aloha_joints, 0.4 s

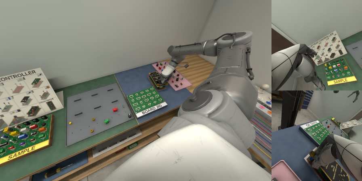R joints 36 92 -63 79 140 -71 -110, 423 -618 59, -1 -1 -100, 4 100 -1, 0, tips 18 42 120, 20 58 121, 7 49 68, -11 47 60. L joints 52 73 -16 126 73 -100 54, 579 344 417, 0 0 -100, -100 0 0, 104, tips 9 10 133, 25 -112 135, 6 -113 135, -11 -113 131. Torso joints 822. Base. Head -39 48. Camera 115 -51 639, 51 -42 -75, -63 -77 0
[0.904, 1.282, -0.281, 2.206, 1.277, -1.737, 0.941, 1.00, 0.009, 0.010, 0.133, 0.025, -0.112, 0.135, 0.006, -0.113, 0.135, -0.011, -0.113, 0.131, 0.621, 1.604, -1.107, 1.373, 2.448, -1.236, -1.924, 0.00, 0.018, 0.042, 0.120, 0.020, 0.058, 0.121, 0.007, 0.049, 0.068, -0.011, 0.047, 0.060, 0.822, 0.000, 0.000, 0.000, -0.686, 0.844]

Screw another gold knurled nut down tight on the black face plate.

[0.908, 1.280, -0.285, 2.204, 1.276, -1.738, 0.940, 1.00, 0.009, 0.010, 0.133, 0.025, -0.112, 0.135, 0.006, -0.113, 0.135, -0.011, -0.113, 0.131, 0.473, 1.788, -1.127, 1.630, 2.664, -0.600, -1.434, 0.00, 0.018, 0.042, 0.123, 0.020, 0.059, 0.124, 0.006, 0.047, 0.080, -0.011, 0.043, 0.071, 0.822, 0.000, 0.000, 0.000, -0.684, 0.844]
